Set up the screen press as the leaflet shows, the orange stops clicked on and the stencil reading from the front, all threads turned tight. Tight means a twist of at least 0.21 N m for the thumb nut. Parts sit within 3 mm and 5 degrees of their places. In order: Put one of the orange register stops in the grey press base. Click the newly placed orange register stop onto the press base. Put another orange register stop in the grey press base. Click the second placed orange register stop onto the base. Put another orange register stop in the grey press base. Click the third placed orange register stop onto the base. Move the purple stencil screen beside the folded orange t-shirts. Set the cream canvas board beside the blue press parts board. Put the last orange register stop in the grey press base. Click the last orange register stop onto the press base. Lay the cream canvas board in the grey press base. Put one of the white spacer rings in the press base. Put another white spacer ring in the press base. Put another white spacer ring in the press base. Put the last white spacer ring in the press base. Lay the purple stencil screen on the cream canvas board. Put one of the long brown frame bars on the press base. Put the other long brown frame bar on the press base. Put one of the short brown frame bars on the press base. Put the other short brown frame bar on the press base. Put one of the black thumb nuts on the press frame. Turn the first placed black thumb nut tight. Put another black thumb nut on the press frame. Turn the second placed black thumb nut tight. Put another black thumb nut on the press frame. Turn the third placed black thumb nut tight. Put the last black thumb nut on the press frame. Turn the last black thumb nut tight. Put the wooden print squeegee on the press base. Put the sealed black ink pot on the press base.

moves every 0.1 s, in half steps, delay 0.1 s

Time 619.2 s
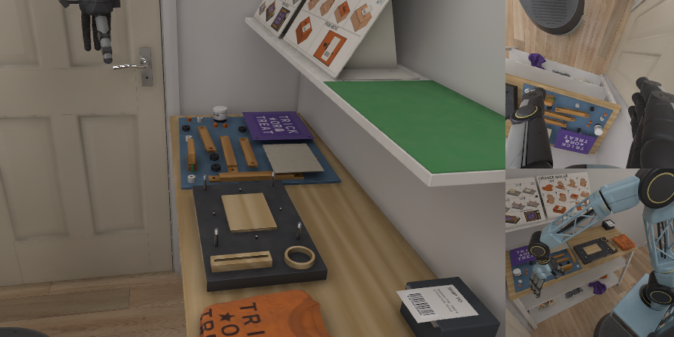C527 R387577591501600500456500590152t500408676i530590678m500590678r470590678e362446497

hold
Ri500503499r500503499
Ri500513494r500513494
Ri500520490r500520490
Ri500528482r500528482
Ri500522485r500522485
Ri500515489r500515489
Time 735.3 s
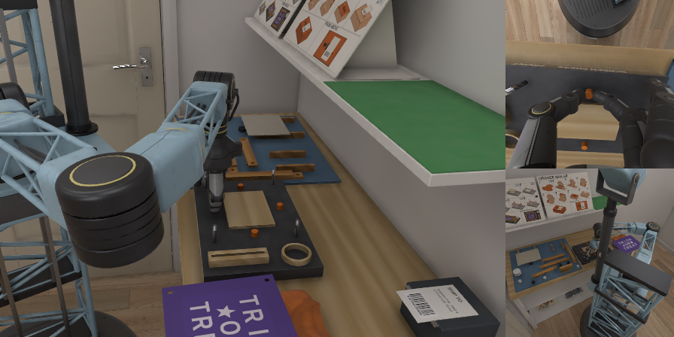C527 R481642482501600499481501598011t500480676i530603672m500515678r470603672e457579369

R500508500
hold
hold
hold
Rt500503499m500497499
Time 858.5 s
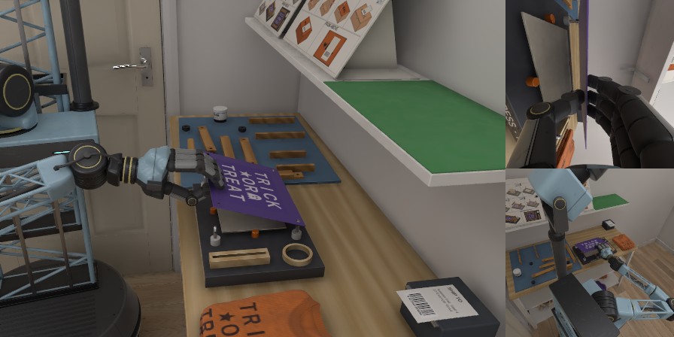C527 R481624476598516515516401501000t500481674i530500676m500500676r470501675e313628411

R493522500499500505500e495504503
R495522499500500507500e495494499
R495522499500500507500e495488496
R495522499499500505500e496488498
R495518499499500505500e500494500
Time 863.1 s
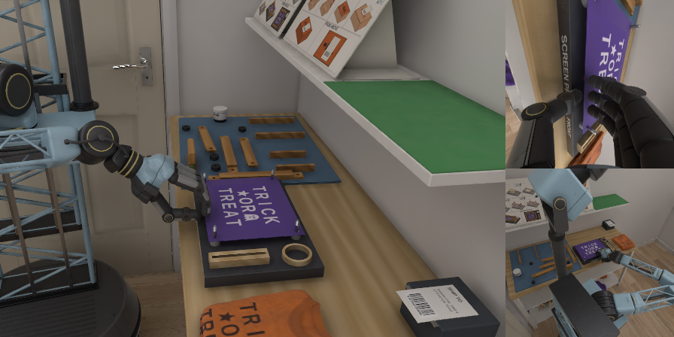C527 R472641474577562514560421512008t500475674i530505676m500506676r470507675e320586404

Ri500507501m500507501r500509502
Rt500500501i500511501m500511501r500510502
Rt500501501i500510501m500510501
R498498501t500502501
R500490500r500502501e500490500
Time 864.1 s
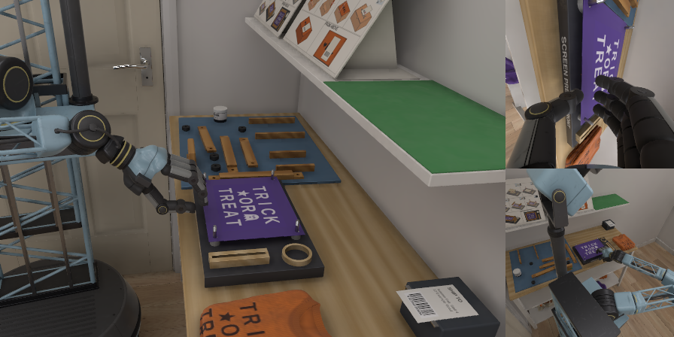C527 R469635473577562514561422513017t500477676i530518678m500518678r470518678e317579405

hold
hold
R501486502t500498500i500503500m500503500r500503500
R502472508499500503500t500494500i500506500m500507500r500506500
R508464533499500510500t500491500i500509500m500510500r500510500
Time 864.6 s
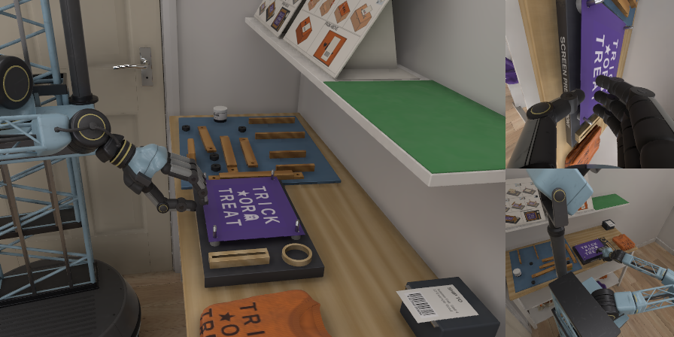C527 R469634473577562514561422512016t500479676i530519678m500518678r470518678e317578405

R515466561499500517500t500489500i500510500m500511500r500511500
R521476583497500523500
R520486593495500526500
R521490594495500526500i500502500e641424521
R523492593495500526500e642434532
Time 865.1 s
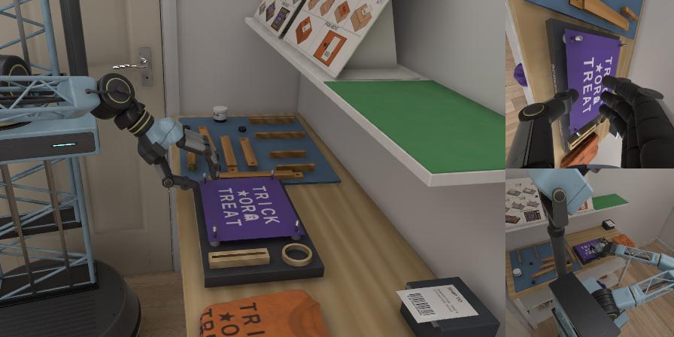C527 R473627490566574512573433514040t500468676i530530678m500531678r470531678e341558406

R522496592496500525500e639438543
R523496593496500525500e634442549
R522494592496500525500e632452559
R522496592495500526500e628460563
R522496592495500526500e623466569
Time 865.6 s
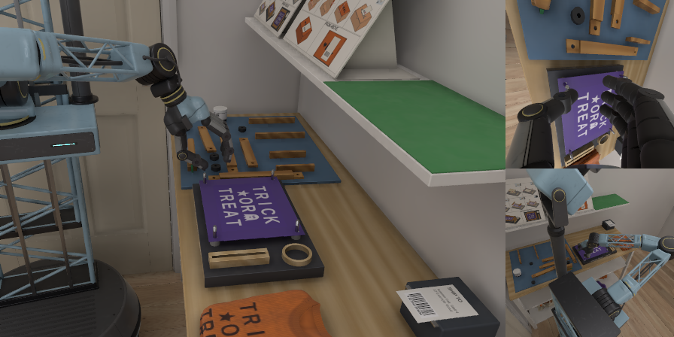C527 R478626515547588508586452516041t500467676i530531678m500531678r470531678e377542418

R522496592496500525500e617472575
R522496592496502525500e613482577
R522496592496502525500e608492580
R523496593496500525500e603498583
R522506592496500525500e599508585
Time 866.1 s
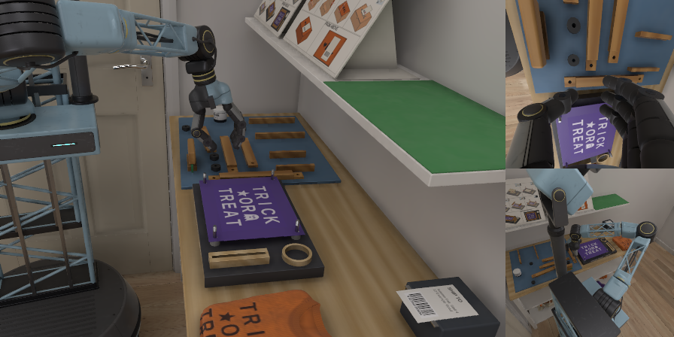C527 R483625539525597503595475516041t500467676i530531678m500531678r470531678e408536439

R521522590496500525500e598522586
R518540573496500521500e582530575
R509554543497500511500e553532545
R503556517e528532516
R499542503
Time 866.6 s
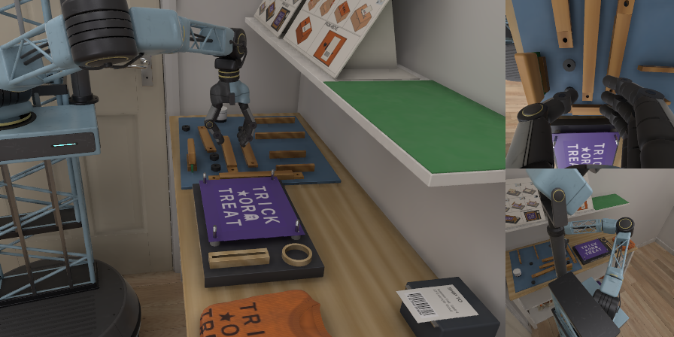C527 R488633560505600500598495517041t500467676i530531678m500531678r470531678e431542459

R500526500502500499500
R497514499
R499506498
hold
hold
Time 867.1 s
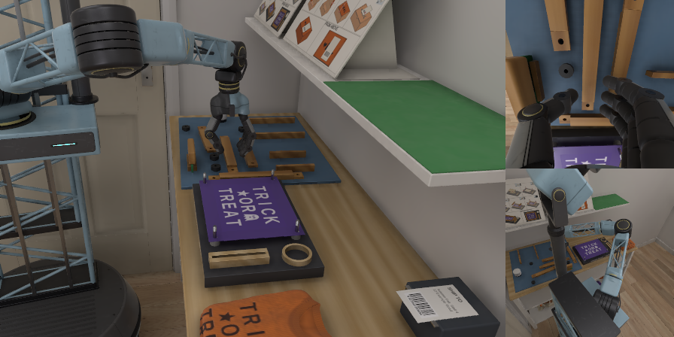C527 R488640560506600500598495516041t500467676i530531678m500531678r470531678e433545459

hold
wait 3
R502506499
R502516499
R502530499
R501536497e508518502
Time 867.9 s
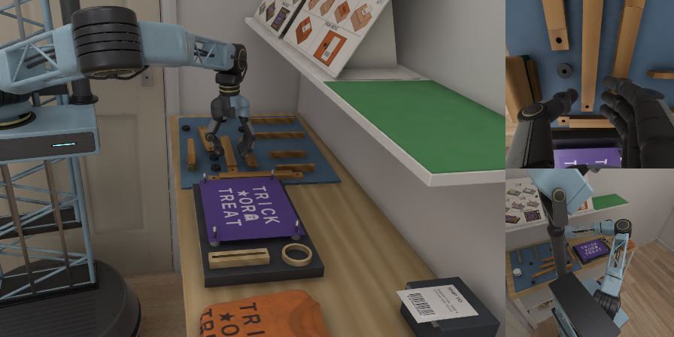C527 R488642560506600500598494516041t500467676i530531678m500531678r470531678e433546459

R499530498e507520500
R499520498499500498500e504514500
R500510500
R498504501
R500502500
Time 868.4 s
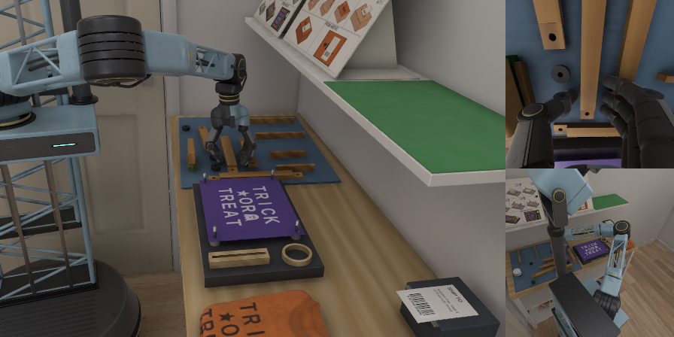C527 R488648560506600500598494517041t500467676i530531678m500531678r470531678e435549459

hold
Rt500502500i500498500m500499500r500498500
Rt500505500i500495500m500495500r500495500
Ri500495500r500495500
Rt500505500i500495500m500495500r500495500
Rt500505500i500495500m500495500r500495500
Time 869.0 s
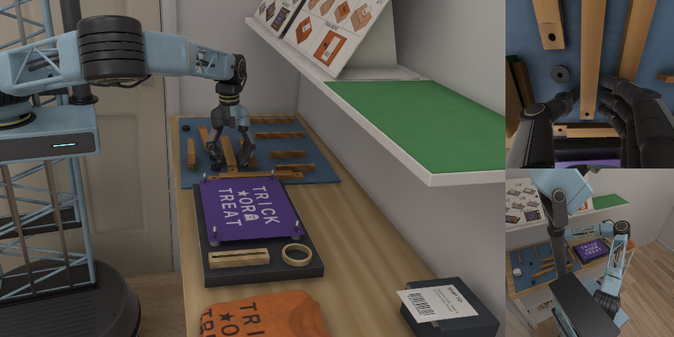C527 R488648560506600500598494516033t500470676i530527678m500527678r470527678e435549459

Rt500505500i500495500m500495500r500495500
Rt500505500i500495500m500495500r500495500
Rt500500499i500500499m500495500r500499500
Rt500507498i500497499m500498499r500497499
Rt500513495i500494498m500495498r500494498
Rt500519493i500491497m500493497r500491497
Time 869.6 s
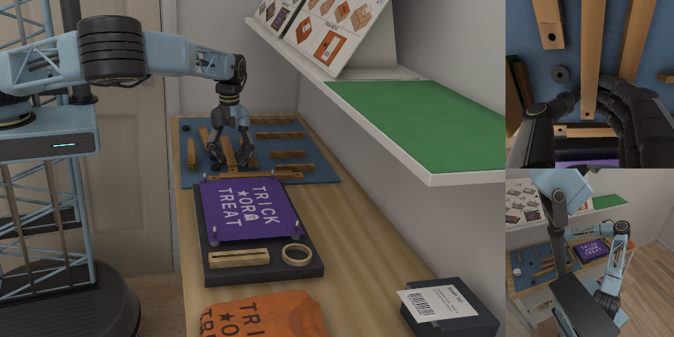C527 R488648560506600500598494516026t500473676i530523678m500523678r470523678e435549459

Rm500492497
Ri500491497r500491497
Rt500517494
hold
R498496501
R498484501
R501470497
